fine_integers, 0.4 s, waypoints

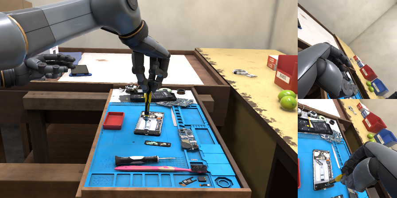R 722 -148 137, 2 -3 -100, 94 35 1, 2, tips 16 36 123, 24 56 125, 6 54 125, -14 42 57. L 549 22 160, 89 -45 -2, -45 -89 -5, 43, tips 17 -17 124, 26 -76 125, 6 -76 125, -13 -40 67. Camera 451 -746 353, 39 85 -36, 91 -40 3
72169,-14763,13694,17685,25570,-235,249,1630,3606,12296,2434,5643,12451,560,5367,12462,-1351,4246,5690,54906,2201,15978,19897,-5272,19652,4292,1670,-1689,12354,2622,-7641,12497,560,-7620,12477,-1311,-4028,6668

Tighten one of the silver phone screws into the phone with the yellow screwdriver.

72359,-14796,13850,7215,30246,174,0,1807,5579,11517,2337,4536,12021,560,4304,11873,-1362,4242,5698,54884,2274,15963,19904,-5259,19653,4293,1682,-1697,12356,2609,-7647,12494,560,-7644,12484,-1321,-4038,6628
